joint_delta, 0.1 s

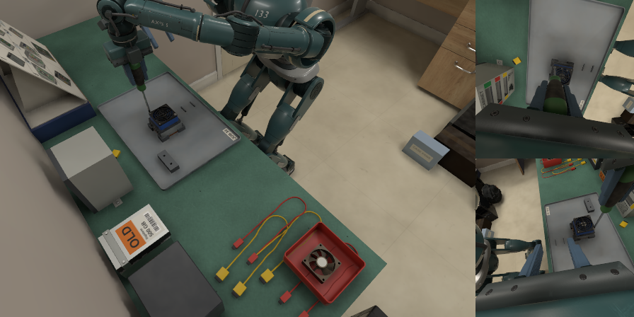R joints 112 52 -89 107 -46 66 -36, 414 -80 231, 0 71 -71, 100 0 1, 48. L joints 114 -2 -96 40 110 -104 -50, 558 13 220, 1 0 -100, -100 6 -1, 29. Torso joints 248. Base. Camera 774 722 778, -37 -44 -82, -76 65 -1

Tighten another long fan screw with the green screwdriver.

R500499500498500501499500 L486498523495478495310471 B500500500
